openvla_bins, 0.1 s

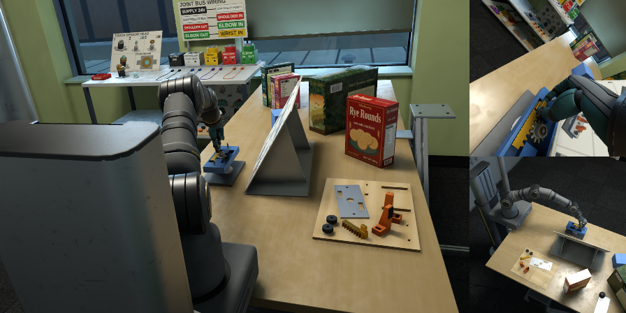R -57 -33 1288, 7 92 37, 29 -38 88, 4, tips 14 27 104, 14 49 106, 5 38 53. Base. Camera 586, -9 -91 -41

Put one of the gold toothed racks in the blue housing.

128 128 128 128 128 128 9 127 119 131 127 136 131 128 128 128 128 128 128
